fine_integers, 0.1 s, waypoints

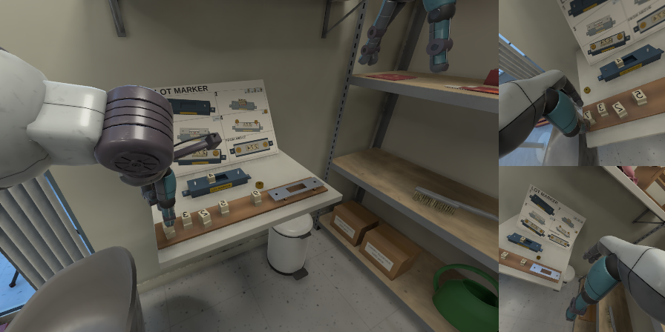R 593 -407 371, 0 0 -100, 100 0 0, 119, tips 21 -14 152, 30 130 154, 6 130 155. L 653 47 79, -1 0 -100, -94 -33 1, 20, tips 22 -30 153, 23 -86 155, 9 -54 93. Camera 266 -27 397, 82 -26 -51, -30 -96 0
59309,-40706,37135,22221,22195,3,11900,2128,-1355,15192,2995,12956,15361,573,13024,15452,65283,4699,7891,25563,-18159,-41,2020,2171,-2965,15275,2266,-8617,15469,877,-5432,9295

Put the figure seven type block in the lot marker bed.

59324,-40702,37132,22221,22196,5,11900,2124,-1353,15192,2996,12954,15362,572,13023,15453,65325,4811,7191,25439,-18438,-9,2087,2155,-2956,15276,2272,-8628,15466,874,-5441,9315
